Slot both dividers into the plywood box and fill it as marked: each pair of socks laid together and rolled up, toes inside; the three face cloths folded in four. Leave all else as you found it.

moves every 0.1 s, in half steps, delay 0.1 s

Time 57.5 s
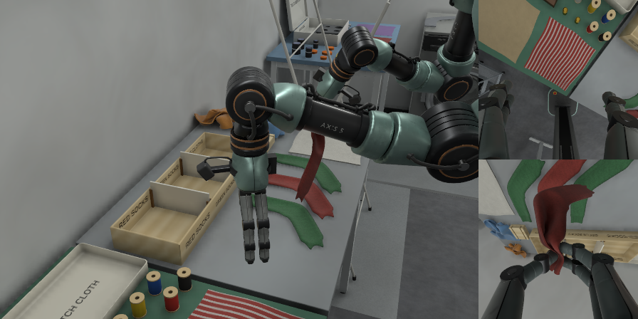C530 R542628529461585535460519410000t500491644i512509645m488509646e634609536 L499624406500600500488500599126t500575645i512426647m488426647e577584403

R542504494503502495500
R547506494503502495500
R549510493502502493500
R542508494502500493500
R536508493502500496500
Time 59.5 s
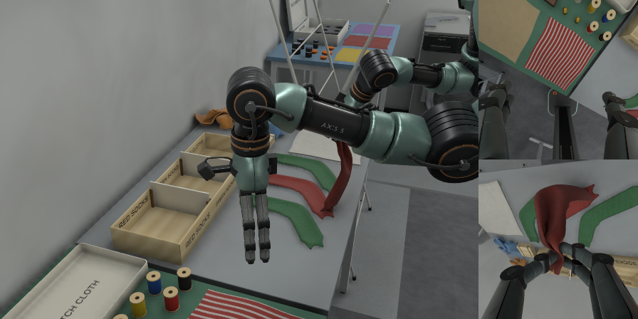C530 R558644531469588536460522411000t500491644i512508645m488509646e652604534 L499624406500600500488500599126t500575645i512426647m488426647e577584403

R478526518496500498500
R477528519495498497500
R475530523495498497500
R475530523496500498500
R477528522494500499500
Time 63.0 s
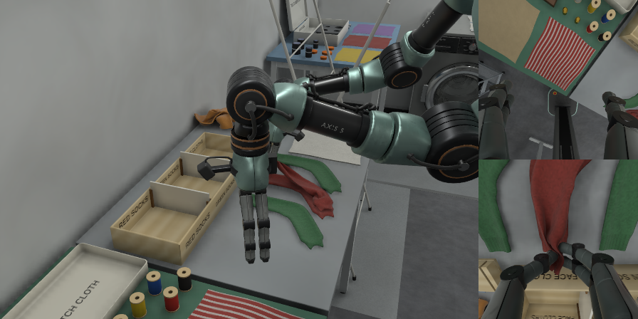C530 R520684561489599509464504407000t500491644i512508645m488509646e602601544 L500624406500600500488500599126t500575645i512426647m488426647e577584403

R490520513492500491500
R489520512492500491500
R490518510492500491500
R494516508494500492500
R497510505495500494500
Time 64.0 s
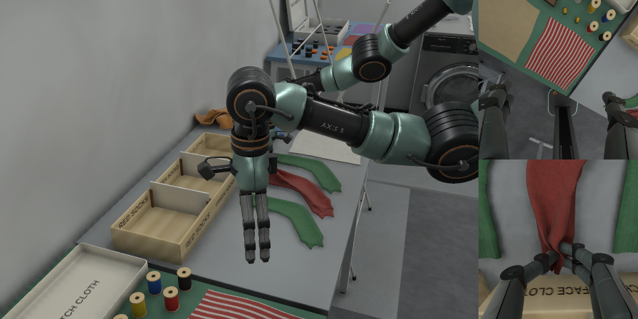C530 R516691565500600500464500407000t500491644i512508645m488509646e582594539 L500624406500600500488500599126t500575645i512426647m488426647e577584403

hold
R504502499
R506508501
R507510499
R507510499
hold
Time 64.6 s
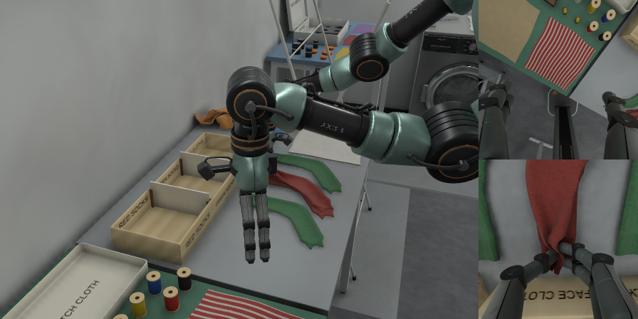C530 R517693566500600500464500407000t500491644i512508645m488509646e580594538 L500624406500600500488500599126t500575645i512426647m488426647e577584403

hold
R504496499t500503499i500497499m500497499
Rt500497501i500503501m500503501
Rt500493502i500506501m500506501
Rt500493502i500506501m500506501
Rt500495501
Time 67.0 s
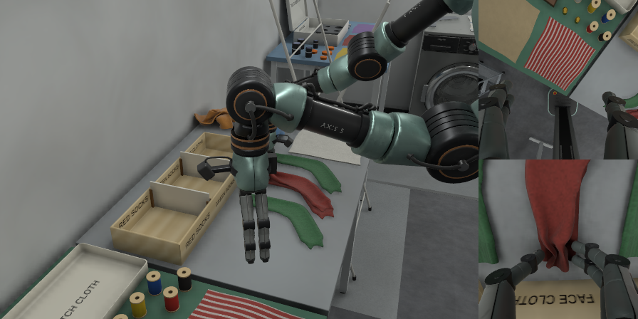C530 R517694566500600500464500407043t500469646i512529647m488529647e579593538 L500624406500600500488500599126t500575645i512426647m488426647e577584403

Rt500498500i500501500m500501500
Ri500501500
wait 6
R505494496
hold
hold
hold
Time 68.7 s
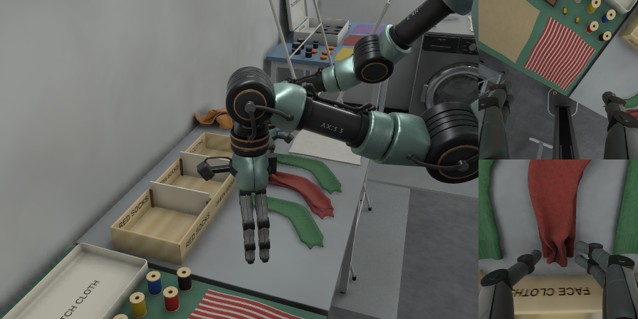C530 R517689565500600501464501407051t500465646i512534647m488533647e586596541 L499624406500600500488500599126t500575645i512426647m488426647e577584403

R504468492
R498472478t500496500i500505500m500504500
R492478465t500497500m500503500
R485482447t500496500i500504500m500504500
R479484434t500496500i500503500
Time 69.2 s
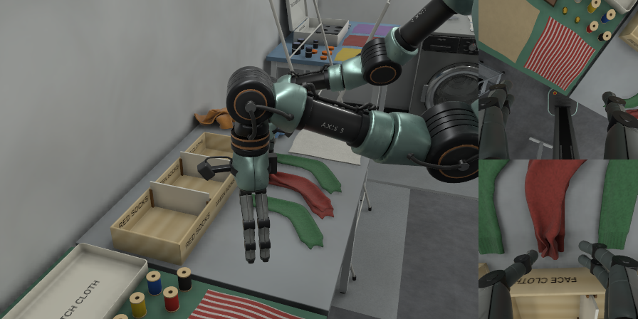C530 R516683560500600501464501407060t500461646i512538647m488538647e590598541 L500624406500600500488500599126t500575645i512426647m488426647e577584403

R476484427i500503500m500503500
R478486427t500498500
R483488442
R489492462
R495494478
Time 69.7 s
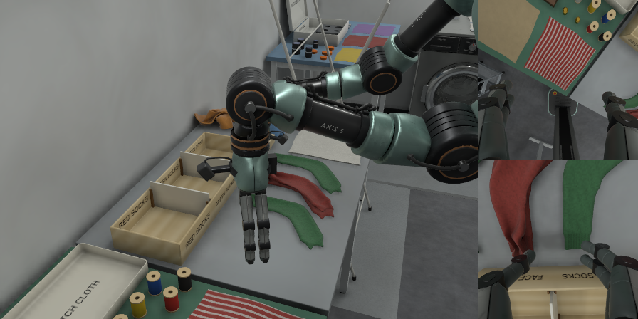C530 R510680543500600501464501407067t500458646i512541647m488541647e587601533 L499624406500600500488500599126t500575645i512426647m488426647e577584403

hold
hold
hold
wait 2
R503498500
hold
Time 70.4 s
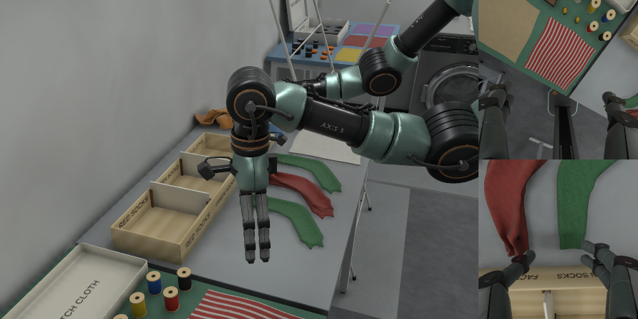C530 R509680541500600500464500407067t500457646i512541647m488541647e586601531 L500624406500600500488500599126t500575645i512426647m488426647e577584403

R502498499
hold
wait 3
R502496496 B499499500
R501496492 B498497500
R498496488 B497495500
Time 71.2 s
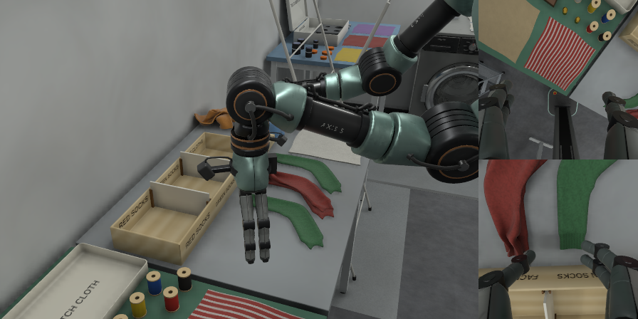C530 R509680541500600501464501407067t500457646i512541647m488541647e586601531 L500624406500600500488500599126t500575645i512426647m488426647e578584404

R497498487 B497494500
R497498484 B496493500
R495498481 B495492500
R493496479 B495491500
R494496477 B495489500
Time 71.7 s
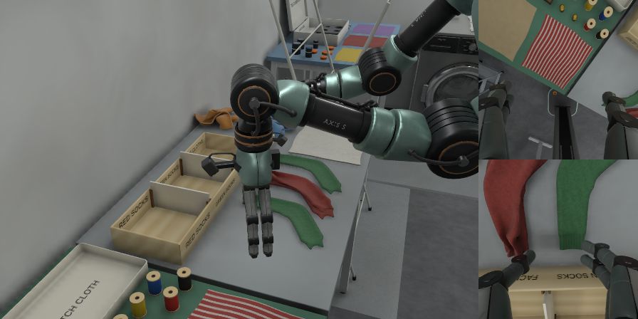C530 R509680541500600500464500407067t500457646i512541647m488541647e586601533 L501624410500600500488500599126t500575645i512426647m488426647e579584408

R494498474 B494488500
R491498471 B493488500
R491498474 B492487500
R490496469 B492486500
R492496468 B492486500
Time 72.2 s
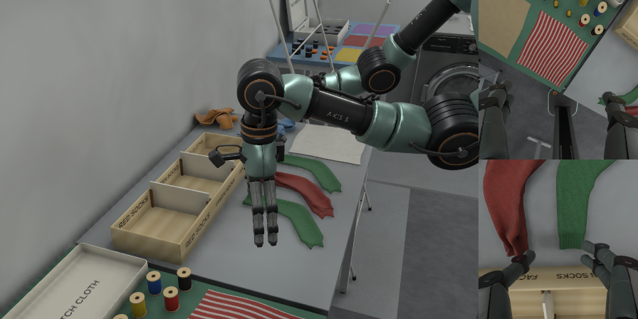C530 R509680541500600500464500407067t500457646i512541647m488541647e586601534 L504624416500600500488500599126t500575645i512426647m488426647e582584414

R492496468 B492486499
R489496468 B492486499
R490498469 B492486500
R492498468 B492486500
R490496469 B493486500
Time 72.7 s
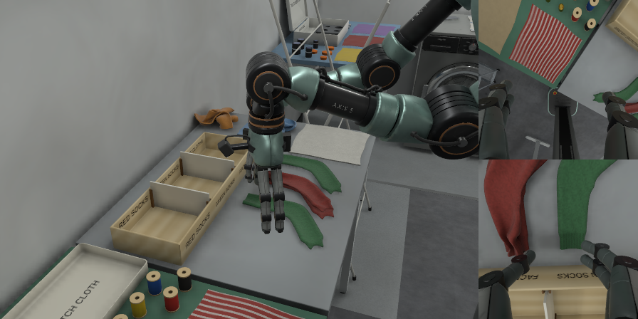C530 R509680541500600500464500407067t500457646i512541647m488541647e587600537 L507624425500600500488500599126t500575645i512426647m488426647e585584422

R491496471 B493487500
R494498474 B493488500
R491496474 B493488500
R495496475 B494489500
R495496478 B495490500
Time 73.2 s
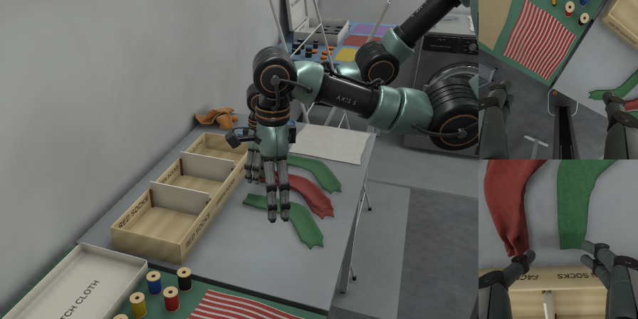C530 R509680541500600500464500407067t500457646i512541647m488541647e586598540 L511624433500600500488500599126t500575645i512426647m488426647e588584431

R495498481 B495492500
R496498483 B496493500
R499496486 B497494500
R498494488 B498496500
R499496493 B498498500
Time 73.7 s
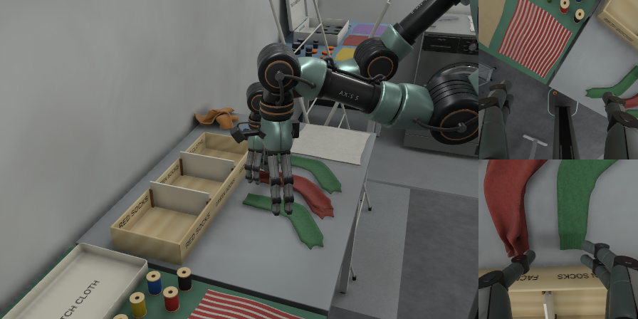C530 R509680542500600500464500407067t500457646i512541647m488541647e586596541 L512624437500600500488500599126t500575645i512426647m488426647e590584434

hold
hold
hold
hold
hold
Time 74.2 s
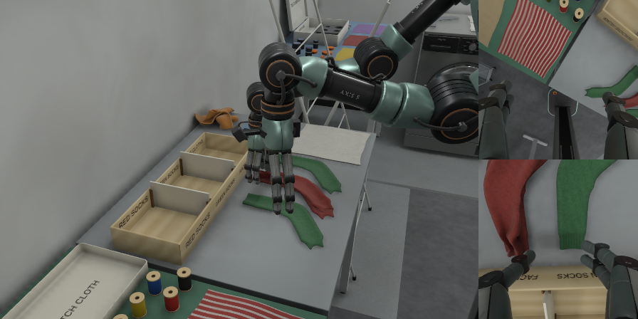C530 R509680541500600501464500407067t500457646i512541647m488541647e586596541 L513624437500600500488500599126t500575645i512426647m488426647e590584435

R501504494
R497514487
R495522481
R494526477
R497518481
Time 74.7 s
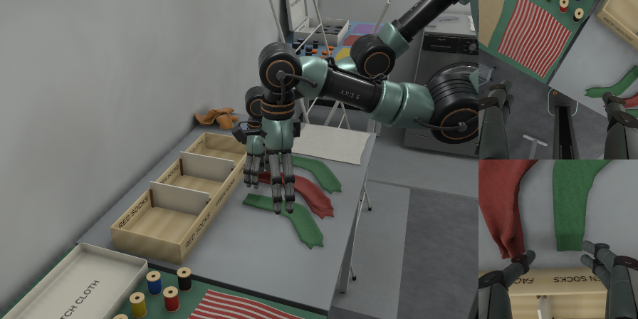C530 R508684539500600500464500407067t500457646i512541647m488541647e579590538 L513624437500600500488500599126t500575645i512426647m488426647e590584435

R501504492
hold
hold
hold
hold
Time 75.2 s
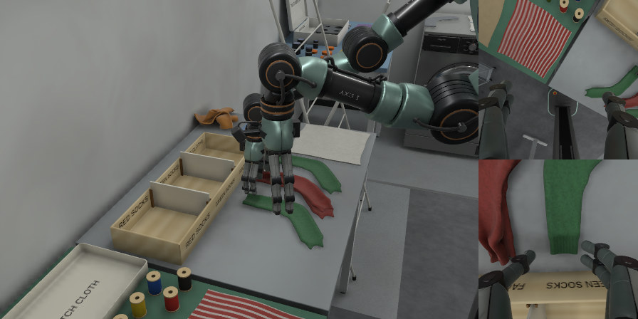C530 R507686537500600501464500407067t500457646i512541647m488541647e577588537 L513624437500600500488500599126t500575645i512426647m488426647e590584435

hold
R507494499
hold
hold
hold
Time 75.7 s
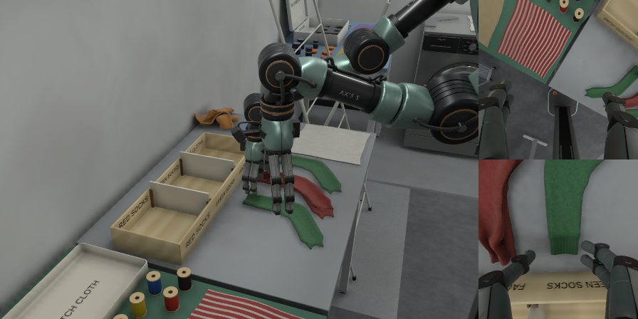C530 R507686537500600501464500407067t500457646i512541647m488541647e578589537 L512624437500600500488500599126t500575645i512426647m488426647e590584435

hold
hold
Re501504502 L503502497
R506494501e507516502 L503506497
Re511526504 L504512499e496510498
R504494499e511532504 L503516500e496516498
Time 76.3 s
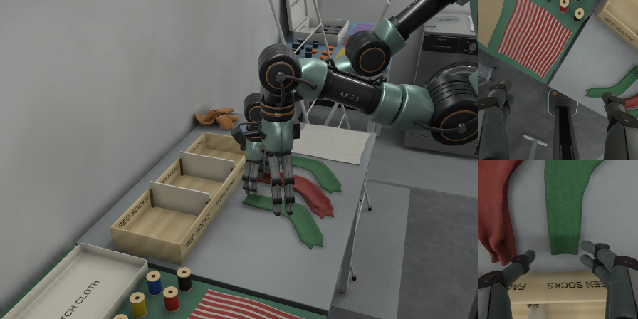C530 R508686537500600501464500407067t500457646i512541647m488541647e579591538 L512625437500600500488500599126t500575645i512426647m488426647e590585435

Re513538503 L503522500e496522498
Re511540504 L503526500e496526498
Re511542504 L503530500e496528498
Re509544505 L503534497e496532498
Re507546505 L503536497e496536498
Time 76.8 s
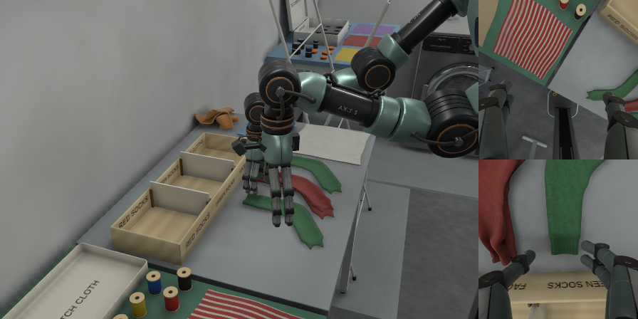C530 R508686537500600501464500407067t500457646i512541647m488541647e585606539 L513633437500600500488500599126t500575645i512426647m488426647e590594435

Re504544505 L503538497e496538498
Re503542503 L503540500e496538498
Re501540504 L503540500e496538498
Re500540503 L504540499e497538497
Re497538503 L503540497e497538497
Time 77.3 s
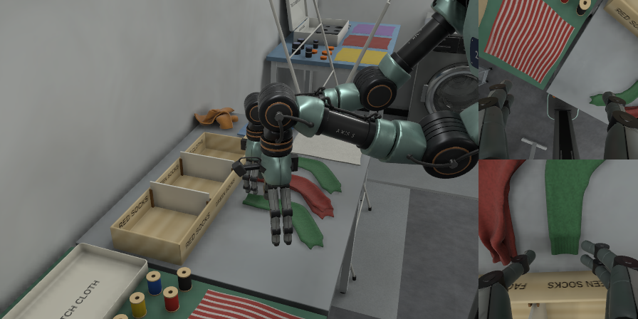C530 R508686537500600501464500407067t500457646i512541647m488541647e587617540 L513643437500600500488500599126t500575645i512426647m488426647e590603435

Re497538503 L503540497e497536497
Re494536502 L503538500e496536498
Re494536502 L503534500e496536498
Re494536502 L503532500e496536498
Re493528501 L502526499e496530498
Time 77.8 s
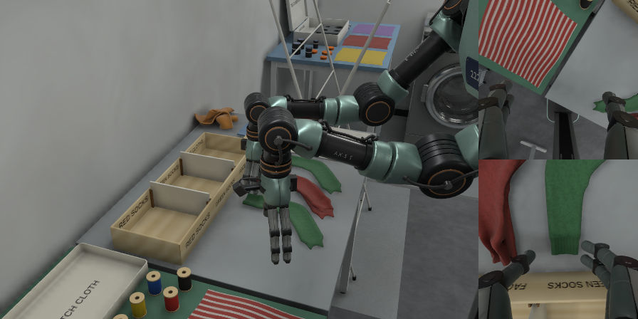C530 R508686537500600500464500407067t500457646i512541647m488541647e588630541 L513656437500600500488500599126t500575645i512426647m488426647e590617435

Re493520501 L503522497e496522498
Re493514501 L503518497e497518497
L504514499e497512497
R503500500 L503508500e496506498
L503504500
